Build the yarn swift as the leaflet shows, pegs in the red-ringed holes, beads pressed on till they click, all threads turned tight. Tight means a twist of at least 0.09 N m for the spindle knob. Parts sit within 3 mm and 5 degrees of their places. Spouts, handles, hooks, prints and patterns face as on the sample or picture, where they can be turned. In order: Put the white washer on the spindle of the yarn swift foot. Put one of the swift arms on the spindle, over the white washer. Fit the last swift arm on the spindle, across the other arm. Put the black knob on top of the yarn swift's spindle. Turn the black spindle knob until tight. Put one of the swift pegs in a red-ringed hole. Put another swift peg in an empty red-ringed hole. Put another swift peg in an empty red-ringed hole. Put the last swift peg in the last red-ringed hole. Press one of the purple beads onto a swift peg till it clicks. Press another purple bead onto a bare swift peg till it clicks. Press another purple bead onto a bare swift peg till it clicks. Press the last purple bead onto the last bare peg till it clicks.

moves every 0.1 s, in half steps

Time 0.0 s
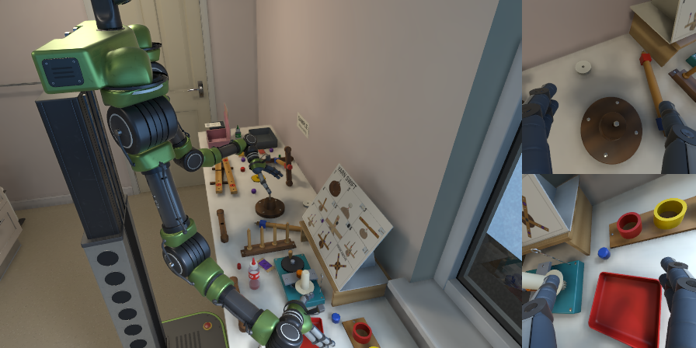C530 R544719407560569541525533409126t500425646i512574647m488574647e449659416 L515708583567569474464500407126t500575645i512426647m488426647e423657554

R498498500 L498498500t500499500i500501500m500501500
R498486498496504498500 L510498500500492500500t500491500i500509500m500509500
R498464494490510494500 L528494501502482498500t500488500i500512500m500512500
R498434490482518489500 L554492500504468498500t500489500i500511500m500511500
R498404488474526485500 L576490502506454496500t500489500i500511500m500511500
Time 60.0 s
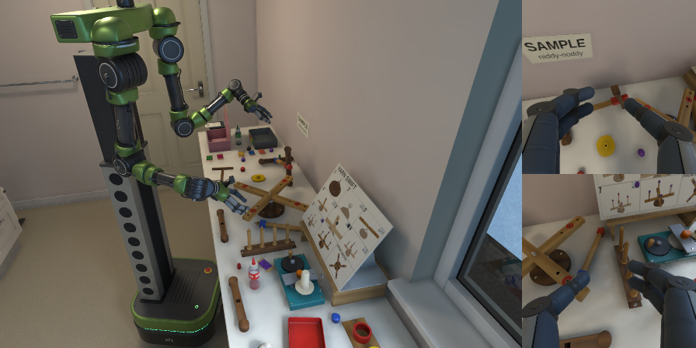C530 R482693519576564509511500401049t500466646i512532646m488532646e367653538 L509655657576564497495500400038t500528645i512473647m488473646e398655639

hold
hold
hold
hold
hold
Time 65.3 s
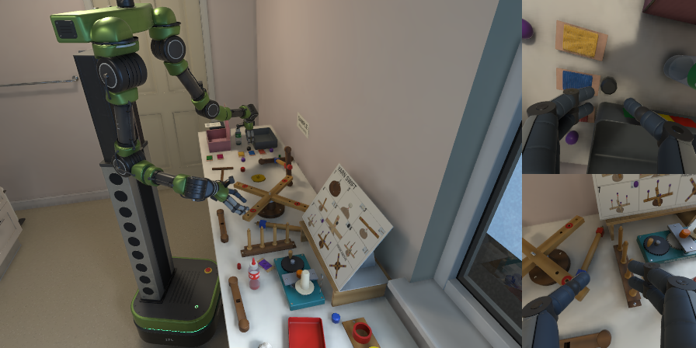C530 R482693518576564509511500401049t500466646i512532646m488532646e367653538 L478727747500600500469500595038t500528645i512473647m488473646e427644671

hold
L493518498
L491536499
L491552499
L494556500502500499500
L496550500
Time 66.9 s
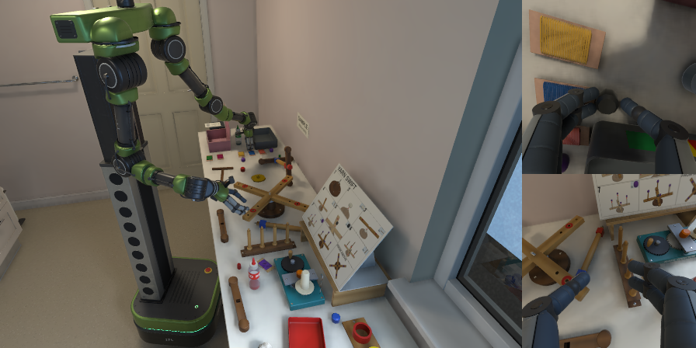C530 R482693518576564509511500401049t500466646i512532646m488532646e367653538 L476740747500600500468500595027t500523645i512480646m488477646e431640676

Lt500496500i500505500m500504500
Lt500496500i500505500m500504500
Lt500501500i500500499m500504500
Lt500501500i500499500m500504500
Lt500496499i500504499m500502500
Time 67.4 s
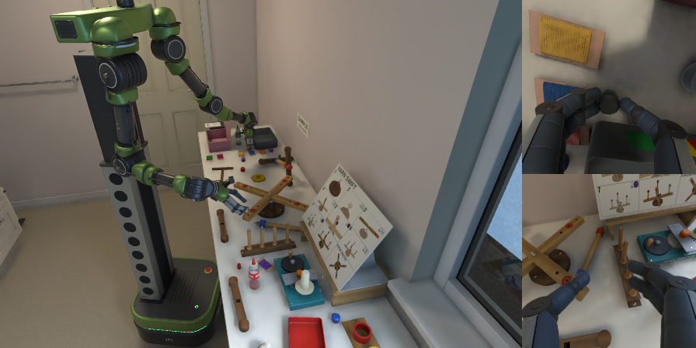C530 R482693518576564509511500401049t500466646i512532646m488532646e367653538 L476740747500600500468500595024t500522646i512481646m488482647e431640676

Lt500489497i500508498m500504498
hold
L499496498t500490497i500508498m500506498
L499486498t500490496i500509497m500507497
L499474498m500508497
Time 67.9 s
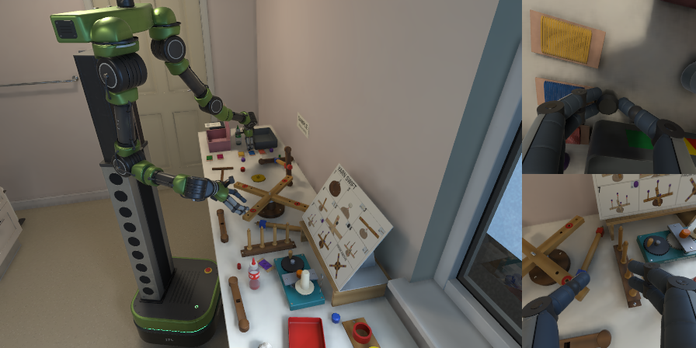C530 R482693519576564509511500401049t500466646i512532646m488532646e367653538 L476739747500600500468500595020t500519645i512483647m488481646e431640675

L500458494500496496500i500510497
L499448485501492491500t500490497
L501448468501486480500
L504454447500478470500
L506462430500470460500t500488496i500511496m500509497
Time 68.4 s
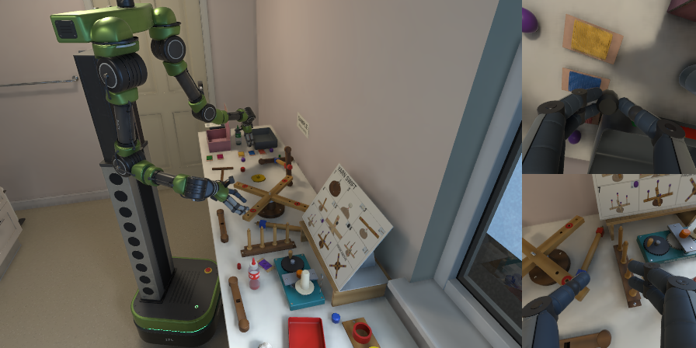C530 R482693518576564509511500401049t500466646i512532646m488532646e367653538 L478730741512599501460504592020t500519645i512483647m488481646e423647666

L509466420501466451500t500486495i500512496m500510497
L510468413501462446500m500511497
L511468410501460444500i500513495
L511470409499460445500
L511472409497460446500
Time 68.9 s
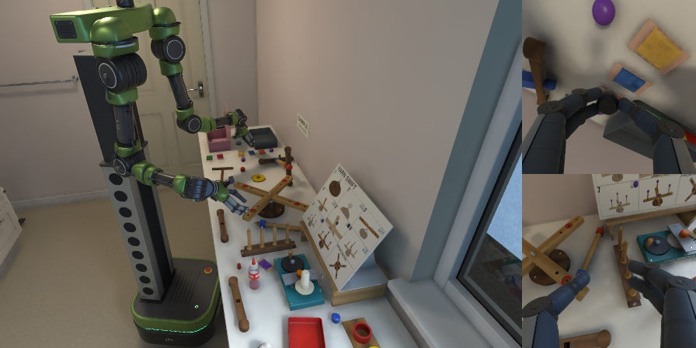C530 R482693518576564509511500401049t500466646i512532646m488532646e367653538 L481723724547588510441522578019t500519645i512483646m488482646e406654647

L511476410493458447500
L511478410488458449500
L511480410486458450500
L513482410483458449500
L515484409483458449500
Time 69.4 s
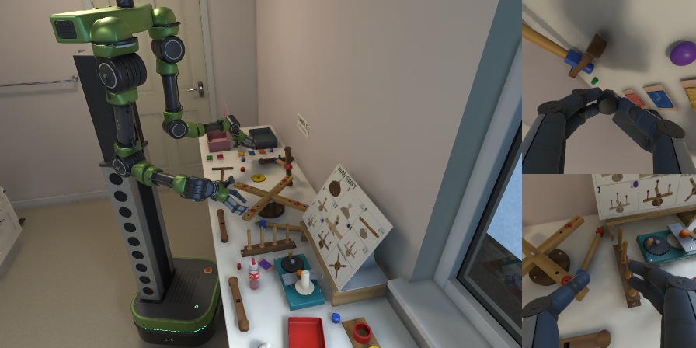C530 R482693518576564509511500401049t500466646i512532646m488532646e367653538 L485719705570567522434551555019t500519645i512483646m488482646e391655633

L515484409481458449500
L515484409479458450500
L513484410476456453500
L515484409473456457500
L515486409469456458500
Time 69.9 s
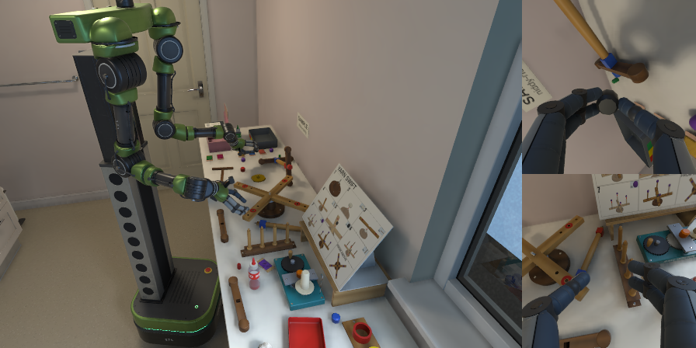C530 R482693518576564509511500401049t500466646i512532646m488532646e367653538 L489715686580546538443579524019t500519645i512483646m488482646e378653630

L515488409468456459500
L515490413469458462500
L509492439478470474500
L503496469486484486500
L500498489
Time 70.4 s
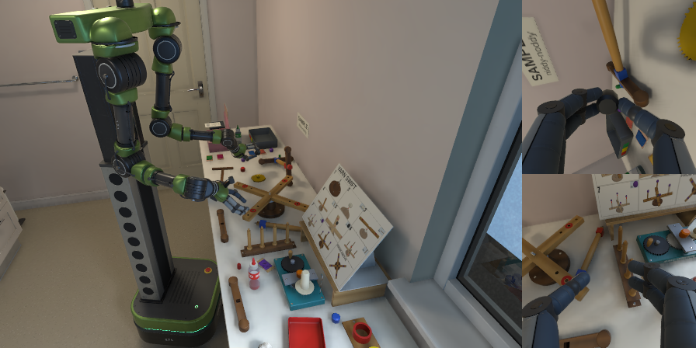C530 R482693518576564509511500401049t500466646i512532646m488532646e367653538 L491713673579537549458591499019t500519645i512483646m488482646e373652634

hold
hold
hold
L504494471489488487500
L510490441478474476500
L516488417467462469500
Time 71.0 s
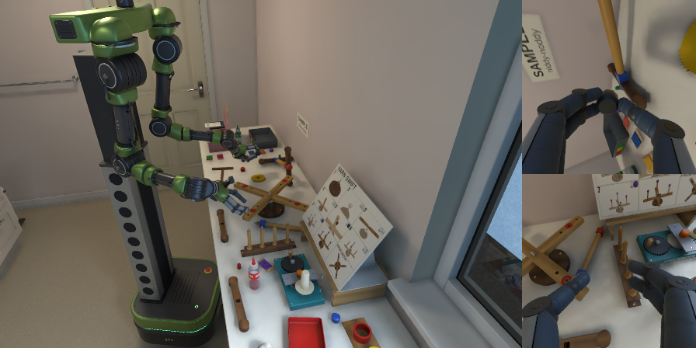C530 R482693518576564509511500401049t500466646i512532646m488532646e367653538 L492712669578535552464593491019t500519645i512483646m488482646e372652636

L518488410461458470500
L517488408457456471500
L516490406454456474500
L517490408453456477500
L517490408454456479500
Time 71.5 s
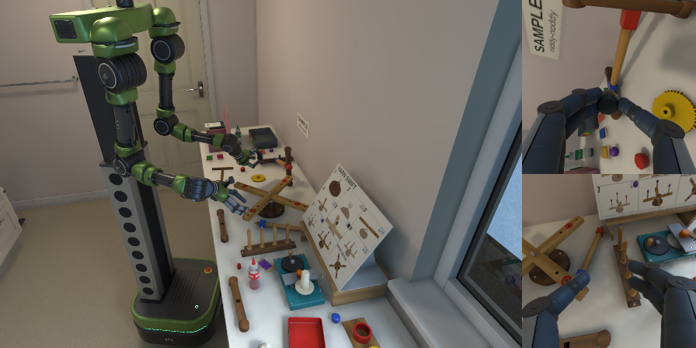C530 R482693518576564509511500401049t500466646i512532646m488532646e367653538 L496710650566538564491589456019t500519645i512483646m488482646e379653642

L517490408452456479500
L517490408453456481500
L518490410449456485500
L518490410449456489500
L519492412449458494500
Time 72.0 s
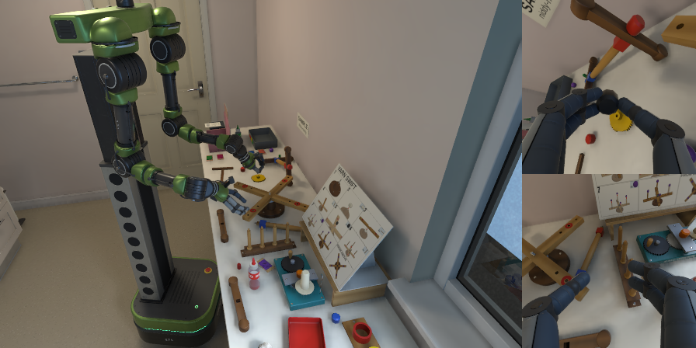C530 R482693518576564509511500401049t500466646i512532646m488532646e367653538 L499709631551554567520569430019t500519645i512483646m488482646e389655640

L519494412447458496500
L519494412447458496500
L519492412445458497500
L519494412446458499500
L519496412446460503500
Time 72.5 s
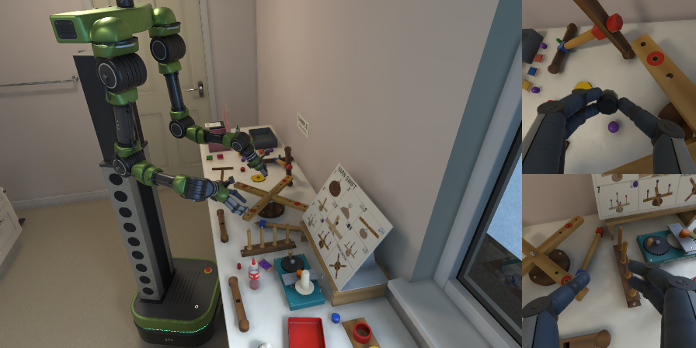C530 R482693518576564509511500401049t500466646i512532646m488532646e367653538 L503708612533577555545539419019t500519645i512483646m488482646e400655635

L519500414448460509500
L520502416447460511500
L520504416446462516500
L518506416446462516500
L519506418447464518500
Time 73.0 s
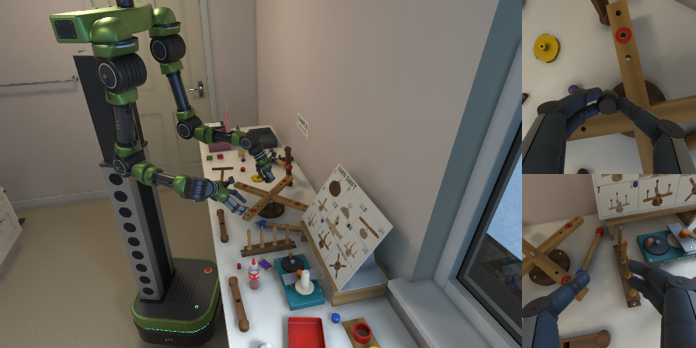C530 R482693518576564509511500401049t500466646i512532646m488532646e367653538 L507710594513595528566513426019t500519645i512483646m488482646e411654630

L516506424451464516500
L514504435456470514500
L511504449466476511500
L505502468479486506500
hold
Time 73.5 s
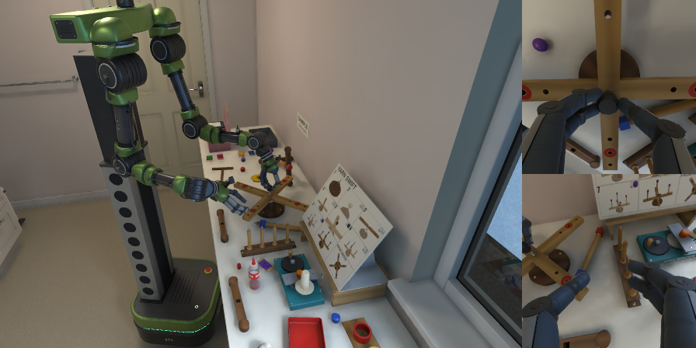C530 R482693518576564509511500401049t500466646i512532646m488532646e367653538 L510711580500600502579501439019t500519645i512483646m488482646e418652627

hold
hold
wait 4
L497500503
hold
hold
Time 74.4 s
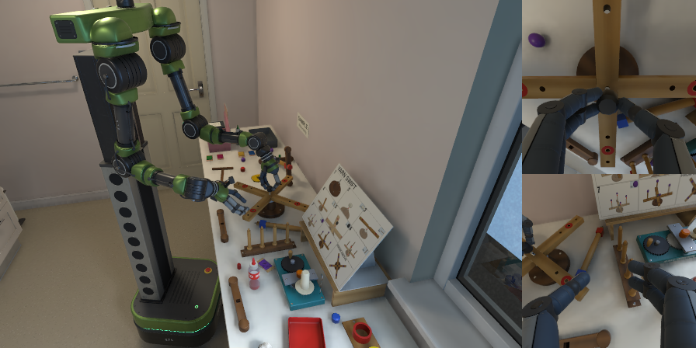C530 R482693518576564509511500401049t500466646i512532646m488532646e367653538 L510711579500600500579500439019t500519645i512483646m488482646e418652627

L499498503
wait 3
L497502503
L498506505
L496510508
L496512508
